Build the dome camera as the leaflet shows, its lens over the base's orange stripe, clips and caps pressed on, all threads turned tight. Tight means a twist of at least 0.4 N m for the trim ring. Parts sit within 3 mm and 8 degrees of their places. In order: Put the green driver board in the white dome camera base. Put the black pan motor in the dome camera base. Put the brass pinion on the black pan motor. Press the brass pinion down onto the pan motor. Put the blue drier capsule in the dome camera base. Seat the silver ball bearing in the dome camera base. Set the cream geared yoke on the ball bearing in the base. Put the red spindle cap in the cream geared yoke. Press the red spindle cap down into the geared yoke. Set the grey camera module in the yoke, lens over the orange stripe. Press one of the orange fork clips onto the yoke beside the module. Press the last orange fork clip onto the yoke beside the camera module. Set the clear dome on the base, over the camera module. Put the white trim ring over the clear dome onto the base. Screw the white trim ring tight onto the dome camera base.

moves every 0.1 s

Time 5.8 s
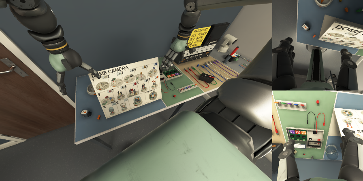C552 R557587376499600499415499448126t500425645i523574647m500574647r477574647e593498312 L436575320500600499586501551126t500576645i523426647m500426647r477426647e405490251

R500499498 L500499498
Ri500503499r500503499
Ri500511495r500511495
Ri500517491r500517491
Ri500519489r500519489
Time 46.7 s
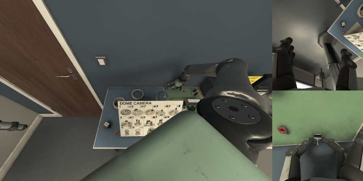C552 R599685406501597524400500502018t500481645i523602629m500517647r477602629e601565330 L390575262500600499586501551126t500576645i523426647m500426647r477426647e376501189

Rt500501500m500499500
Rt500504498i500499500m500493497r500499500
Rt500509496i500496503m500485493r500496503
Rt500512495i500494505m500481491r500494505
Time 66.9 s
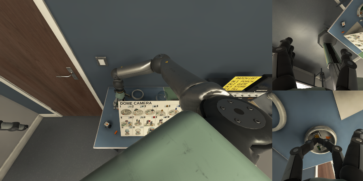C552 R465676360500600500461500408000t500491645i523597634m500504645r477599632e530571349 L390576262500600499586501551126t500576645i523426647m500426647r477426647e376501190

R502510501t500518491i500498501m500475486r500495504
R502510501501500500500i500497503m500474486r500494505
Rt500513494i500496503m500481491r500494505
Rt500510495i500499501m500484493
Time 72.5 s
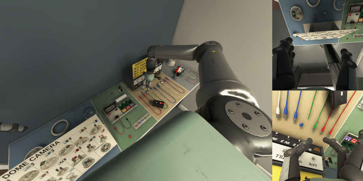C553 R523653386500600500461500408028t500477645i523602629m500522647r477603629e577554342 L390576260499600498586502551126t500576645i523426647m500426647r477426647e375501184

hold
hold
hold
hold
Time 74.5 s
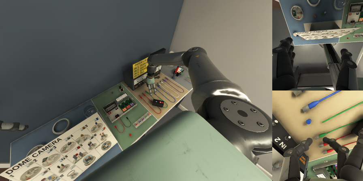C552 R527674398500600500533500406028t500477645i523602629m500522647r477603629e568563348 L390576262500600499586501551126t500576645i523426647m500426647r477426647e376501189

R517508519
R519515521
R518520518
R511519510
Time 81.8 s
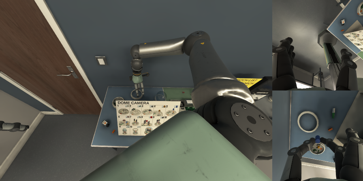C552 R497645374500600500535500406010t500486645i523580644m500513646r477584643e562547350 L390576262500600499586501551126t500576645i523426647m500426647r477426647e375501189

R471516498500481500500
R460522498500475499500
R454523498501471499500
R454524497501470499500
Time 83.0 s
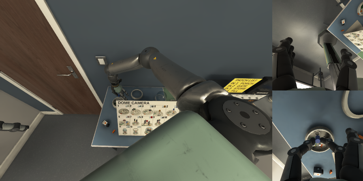C552 R456672372501600502597500474010t500486645i523580644m500513646r477584643e515561346 L391577262500600499586501551126t500576645i523426647m500426647r477426647e376501189

hold
hold
hold
R500510499499500500500 Le503502502
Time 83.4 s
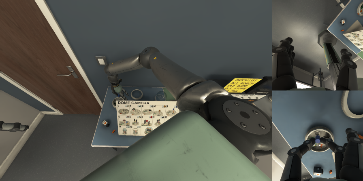C552 R456672372501600502596500474010t500486645i523580644m500513646r477584643e515561346 L390576262500600499586501551126t500576645i523426647m500426647r477426647e376501189

R499520498498500499500
R500521497
R500513499
R501509499
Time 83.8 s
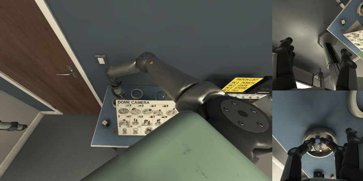C552 R455679371502600500596498474010t500486645i523580644m500513646r477584643e511566344 L390575262500600499586501551126t500576645i523426647m500426647r477426647e377500189

hold
R502499499
hold
hold
hold
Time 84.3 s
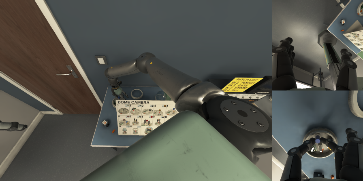C552 R455679371502600501596498474010t500486645i523580644m500513646r477584643e511566344 L390575262500600499586501551126t500576645i523426647m500426647r477426647e377500189

R502500500500500501500
R502500500499500502500
R502502500
R502504499
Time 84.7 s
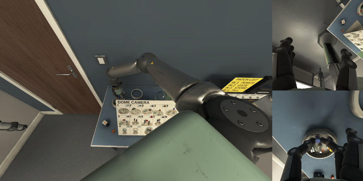C552 R455680371500600500596500474010t500486645i523580644m500513646r477584643e512567344 L390575262500600499586501551126t500576645i523426647m500426647r477426647e377500189

R501505499
R501504499
R502505500
R502505500
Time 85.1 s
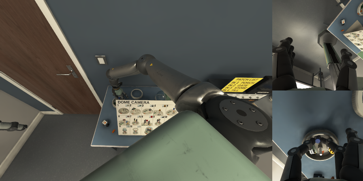C552 R455682371500600500596500474010t500486645i523580644m500513646r477584643e512569343 L390575262500600499586501551126t500576645i523426647m500426647r477426647e377500189

hold
R502500500
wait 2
Rt500504498m500494498r500503498
Rt500501500m500499500r500501500
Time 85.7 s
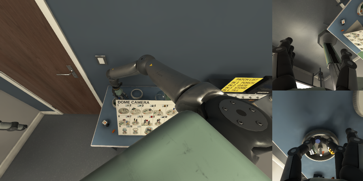C552 R455683371500600500596500474010t500486645i523580644m500514646r477583644e511569343 L390575262500600499586501551126t500576645i523426647m500426647r477426647e377500189

Rt500499500m500501500
Rt500499500
Rt500498500m500501500
Rt500498500i500501499
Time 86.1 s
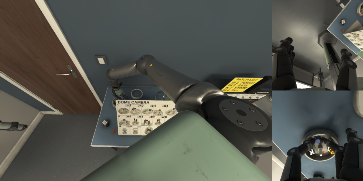C552 R455683371500600500597500474013t500485645i523580644m500515647r477584643e511569343 L390575262500600499586501551126t500576645i523426647m500426647r477426647e377500189

Rt500493500i500505497m500505500r500504497
Rt500492500i500513492r500511493
Rt500491501i500514492
Ri500513491m500501500r500511492
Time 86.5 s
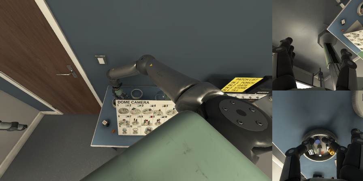C552 R456683371500600500597499474020t500482644i523593637m500520647r477593637e511569343 L390575262500600499586501551126t500576645i523426647m500426647r477426647e377500189

R500494501t500492502i500511492r500509493
R499484501t500492502i500505495r500508494
R501473501t500493502i500507494
R506465499t500495501i500504496r500503497
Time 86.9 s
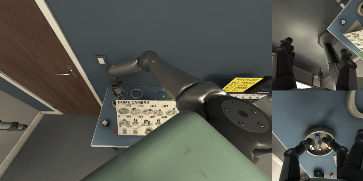C552 R456677372500600500596500474026t500476645i523600632m500519647r477601631e514565345 L390575262500600499586501551126t500576645i523426647m500426647r477426647e377500189

R520467495t500502500
R539478492t500504499i500501499
R552490491r500504497
R557497491499501500500
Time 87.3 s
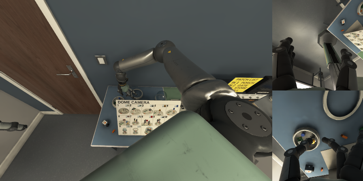C552 R473667369500600500596500474024t500477645i523603629m500519647r477601631e532556351 L391575262500600499586501551126t500576645i523426647m500426647r477426647e377500189

R550504492r500503497
R539511494r500501499
R524511496t500501500
R510505497
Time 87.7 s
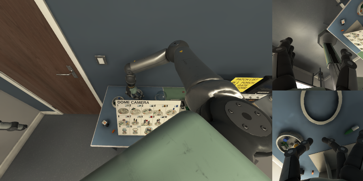C552 R487671367500600500596500473023t500478645i523603629m500519647r477603629e546557352 L390575262500600499586501551126t500576645i523426647m500426647r477426647e376500189

R502501498
hold
hold
B498496500
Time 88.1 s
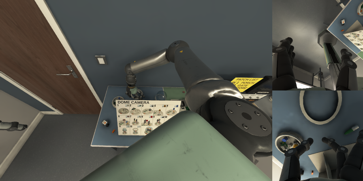C552 R488671366500600500596500473023t500479645i523603629m500519647r477603629e547557352 L390575262500600499586501551126t500576645i523426647m500426647r477426647e377500189

B492485498
B484472497
B479462496
B479461495
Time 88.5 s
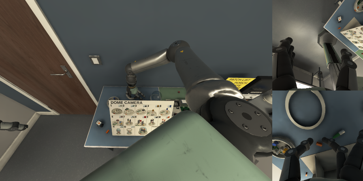C552 R489671367501600500596499473023t500479645i523603629m500519647r477603629e546557352 L392575262500600499586501551126t500576645i523426647m500426647r477426647e376500189

B483468496
B490481498
hold
hold
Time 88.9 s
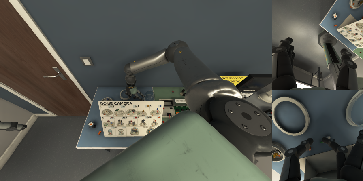C552 R485671367499600499596500473023t500479645i523603629m500519647r477603629e542557352 L389574262499600499586502551126t500576645i523426647m500426647r477426647e372500189

hold
hold
hold
hold
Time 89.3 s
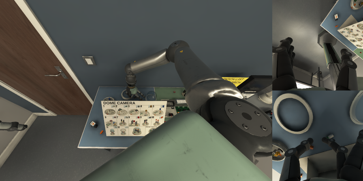C552 R488671366500600500596500473023t500479645i523603629m500519647r477603629e547557352 L391575262500600499586501551126t500576645i523426647m500426647r477426647e377500189

hold
hold
hold
hold
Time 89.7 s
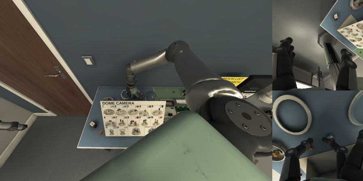C552 R487671367500600500596500473023t500479645i523603629m500519647r477603629e547557352 L390575262500600499586501551126t500576645i523426647m500426647r477426647e377500189

Rt500497501m500503501
Rt500484505m500516504
Rt500468505m500535504
Rt500454501m500547500
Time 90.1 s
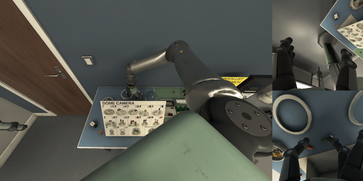C552 R487671367500600500596500473062t500461650i523603629m500541652r477603629e547557352 L390575262500600499586501551126t500576645i523426647m500426647r477426647e376500189

Rt500457496m500541496
hold
hold
hold
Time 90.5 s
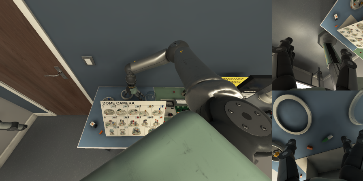C552 R487671367500600500596500473126t500427646i523603629m500573647r477603629e547557352 L390575262500600499586501551126t500576645i523426647m500426647r477426647e377500189

hold
R502482499t500502500m500497500
R505465500500502500500t500506500m500493500
R519463504500514500500t500509500m500490500
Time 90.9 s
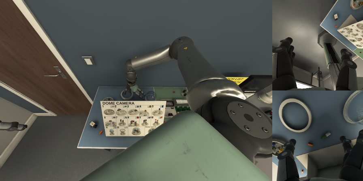C552 R489661367500600500595500469121t500430646i523603629m500569647r477603629e550553352 L390575262500600499586501551126t500576645i523426647m500426647r477426647e377500189

R535471508500526500500t500510499m500490499
R547484511500532500500t500509499m500490499
R552495512500533500500t500508499m500489499
R554500512500533500500t500506500m500489500
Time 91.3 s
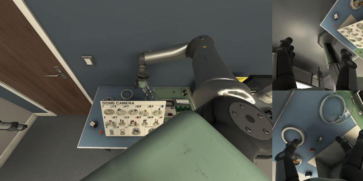C552 R509656372500600500570500428098t500440645i523603629m500556646r477603629e568550349 L390575262500600499586501551126t500576645i523426647m500426647r477426647e376500189

R554500512500534500500t500506500m500489500e540501487
R552499512500533500500t500507500m500489499e536500486
R553499512500533500500t500508500m500488494e534502484
R553500511500533499500t500508500m500488489
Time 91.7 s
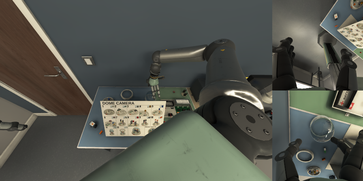C552 R533656378500600499526500403077t500447645i523603629m500541643r477603629e586551342 L390575262500600499586501551126t500576645i523426647m500426647r477426647e376500189

R552499512501533499500t500509500m500489486
R552499512501533500500t500509497m500490490
R553499512500533500500t500509494m500490494
R553499512500533499500t500509491m500496498
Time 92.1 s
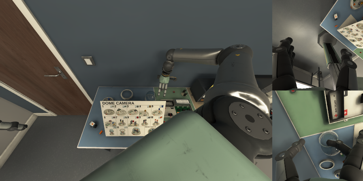C552 R555656384500600500475499403054t500457642i523603629m500528631r477603629e598553334 L390575262500600499586501551126t500576645i523426647m500426647r477426647e376500189

R551499511501532499500t500509488m500497499
R552499511501533500500t500510488m500498500
R552499512500533500500t500510492
R553500512500533499500m500499500
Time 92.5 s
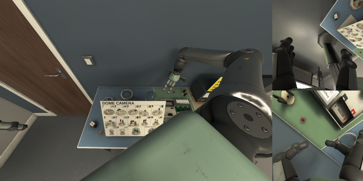C552 R578656390499600499431499428039t500469629i523603629m500526631r477603629e604555328 L390575262500600499586501551126t500576645i523426647m500426647r477426647e376500189

R550503511501532499500t500497504i500498501m500496499r500498502
R541517509501528499500t500494503i500500501m500499500r500499500
R530532506501522499500t500498500e490508510
R514536503501512499500t500503497m500501500r500501499e486508512
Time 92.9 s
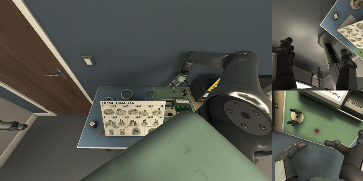C552 R594664394500600499410500457041t500466632i523602630m500525631r477601630e603557329 L390575262500600499586501551126t500576645i523426647m500426647r477426647e376500189

R504531501e488511510
R500519498e493509506
Rt500503500e498504502
Rt500503500
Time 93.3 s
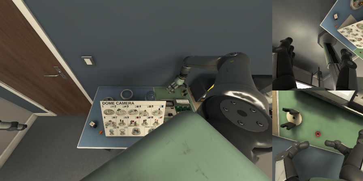C552 R595673394500600500408500460037t500470629i523602629m500525631r477603629e600560331 L390575262500600499586501551126t500576645i523426647m500426647r477426647e376500189

hold
hold
hold
hold
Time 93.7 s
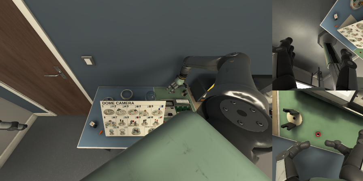C552 R595673394500600500408500460035t500472629i523602629m500525631r477603629e600560332 L390575262500600499586501551126t500576645i523426647m500426647r477426647e376500189

R499498499
hold
hold
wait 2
R498511501
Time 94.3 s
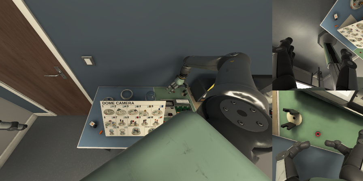C552 R595673394500600500408500460035t500472629i523602629m500525631r477603629e600560332 L390575262500600499586501551126t500576645i523426647m500426647r477426647e376500189

R497523503
R498529503
R498528502
R499522500
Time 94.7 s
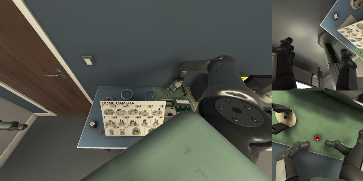C552 R594684396500600499408500460035t500472629i523602629m500525631r477603629e594567336 L390575262500600499586501551126t500576645i523426647m500426647r477426647e376500189

R500514499
R500506499501500501500
hold
hold
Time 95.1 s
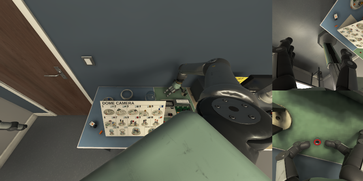C552 R594690396499600500408499460035t500472629i523602629m500525631r477603629e592569336 L390575262500600499586501551126t500576645i523426647m500426647r477426647e376500189

hold
R499500499500500499500t500501500m500498500
R500501499t500504500m500495500
R500500499
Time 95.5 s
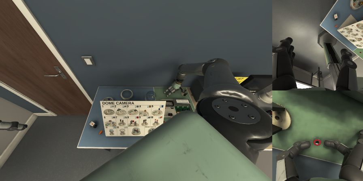C552 R594690396500600500408500460031t500474629i523602629m500523630r477603629e591570336 L390575262500600499586501551126t500576645i523426647m500426647r477426647e376500189

Rt500505500m500495500
Rm500495500
Rt500503500m500495500
Rt500503499m500495500
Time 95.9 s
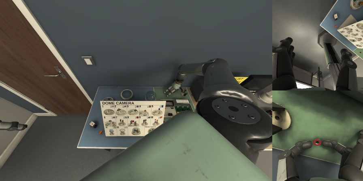C552 R594690396500600500408500460023t500477629i523602629m500518630r477603629e591570337 L390575262500600499586501551126t500576645i523426647m500426647r477426647e376500189

Rt500504499m500495500
Rt500504500m500495500
Rt500504500m500495500
Rt500500499m500498499r500499501
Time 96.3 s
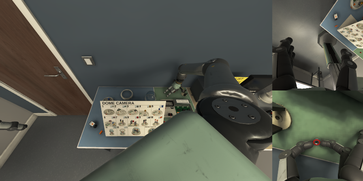C552 R594690396500600500408500460016t500480630i523602629m500514631r477603629e591570337 L390575262500600499586501551126t500576645i523426647m500426647r477426647e376500189

Rt500502498i500496503m500495497r500495504
Ri500494505r500494505
Rt500504498i500494505m500494497r500494505
Rt500504499i500494505r500494505
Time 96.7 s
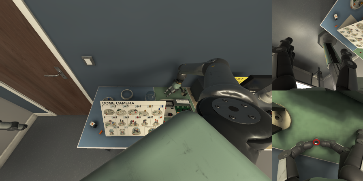C552 R594690396500600500408500460015t500480629i523598633m500513630r477599632e591570337 L390575262500600499586501551126t500576645i523426647m500426647r477426647e376500189

R500500499i500494505r500494505
Ri500494505r500494505
R500491499
R501475499i500493505r500494505
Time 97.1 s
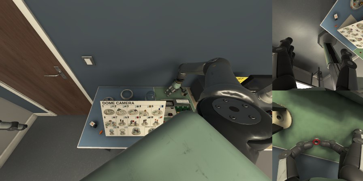C552 R594687396500600500408500460015t500480629i523593637m500513630r477594636e592569336 L390575262500600499586501551126t500576645i523426647m500426647r477426647e376500189

R499459499i500494504m500495498
R495450498
R486450496i500495503e515477492
R474456495e508480496
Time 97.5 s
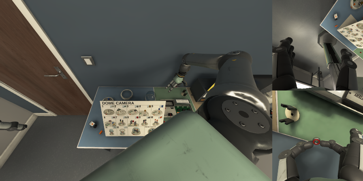C552 R589667396500600501408501460015t500480629i523588640m500513631r477590639e600558332 L390575262500600499586501551126t500576645i523426647m500426647r477426647e376500189

R462466496
R453476496i500497501
R449485495
R447490495i500497501
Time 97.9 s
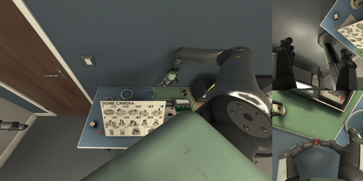C552 R569658394501600500408501460015t500480629i523584642m500513631r477590639e599555333 L390575262500600499586501551126t500576645i523426647m500426647r477426647e376500189

R447495493
R446497493
R447498494
R446499494500500501500e471497518
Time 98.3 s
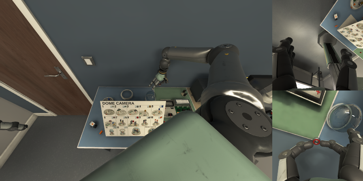C552 R546657392501600500408501460015t500480629i523583642m500513631r477590639e591555339 L390575262500600499586501551126t500576645i523426647m500426647r477426647e376500189

R446499494e469499517
R447498495e467500515
R448500494
R447500494
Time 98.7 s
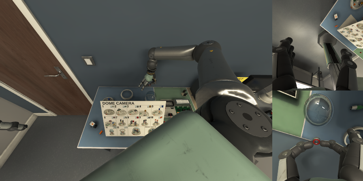C552 R523657389500600500408500460015t500480629i523583642m500513631r477590639e577554346 L390575262500600499586501551126t500576645i523426647m500426647r477426647e376500189

R447501494
R446502494
R447506494
R449510494
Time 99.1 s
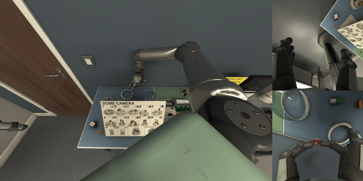C552 R502658387500600500408500460015t500480629i523583642m500513631r477590639e559557351 L390575262500600499586501551126t500576645i523426647m500426647r477426647e376500189

R461518495
R480525497
R494523498
R500511499
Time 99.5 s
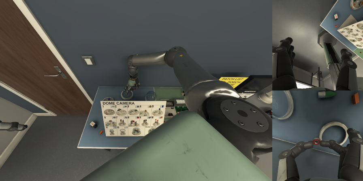C552 R491668386501600499408500460015t500480629i523583642m500513631r477590639e548563351 L391575262500600499586501551126t500576645i523426647m500426647r477426647e377500189

hold
hold
hold
hold
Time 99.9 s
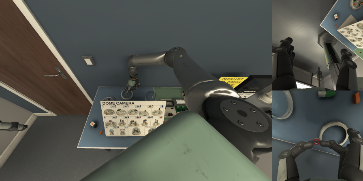C552 R491668386500600500408500460015t500480629i523583642m500513631r477590639e547564351 L390575262500600499586501551126t500576645i523426647m500426647r477426647e376500189

hold
R502499499
R503499499
hold
